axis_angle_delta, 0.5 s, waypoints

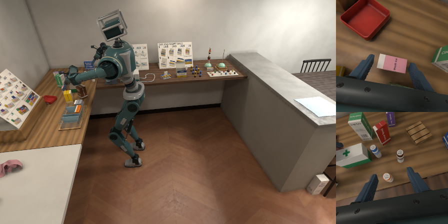R 411 -352 996, 64 10 -76, 14 -99 -1, 65. L 599 -30 873, 56 18 -81, 30 -95 0, 78. Base. Camera -429 1591 1776, 2 -81 -58, -100 -4 1

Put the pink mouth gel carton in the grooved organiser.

right position: 0.0 0.0 0.0
left position: 0.0 0.1 0.0; rotation: -0.40 0.90 0.18 0.1; gripper: 3.2
